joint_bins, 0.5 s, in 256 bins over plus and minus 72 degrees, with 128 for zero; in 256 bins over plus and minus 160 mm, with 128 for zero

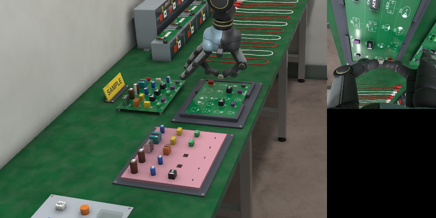R joints -4 32 -8 126 -10 14 -13, 614 -68 46, 15 -13 -98, 94 33 10, 9, tips 0 -19 157, 30 113 167, 0 14 159, -30 110 168. Torso joints 474. Camera -110 1329 736, 50 -74 -45, -85 -52 -9

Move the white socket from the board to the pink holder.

110 122 130 138 124 123 131 10 128 128 128 128 128 128 128 128 128 128 128 128 128
